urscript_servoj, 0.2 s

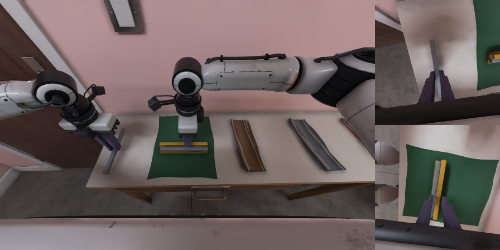R joints 91 14 -93 102 91 -87 -3, 388 0 868, 0 0 -100, 100 1 0, 24. L joints 85 66 -89 125 -94 88 -123, 367 274 853, 0 0 -100, -2 -100 0, 13. Torso joints 311. Base. Head 0 52. Camera 145 1 1273, 61 0 -79, 0 -100 0
servoj([1.5919, 0.2506, -1.6211, 1.7783, 1.5832, -1.5232, -0.0491]) # right
rq_move(207) # right
servoj([1.4825, 1.1603, -1.5538, 2.1765, -1.6408, 1.5379, -2.1452]) # left
rq_move(229) # left
set_torso([0.311])
set_base([0.000, 0.000, 0.0000])
set_head([0.0005, 0.9089])

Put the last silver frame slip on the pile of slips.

servoj([1.5929, 0.3248, -1.6178, 1.8490, 1.5820, -1.5284, -0.0523]) # right
servoj([1.4837, 1.0890, -1.5425, 2.1783, -1.6347, 1.5531, -1.9197]) # left
rq_move(236) # left
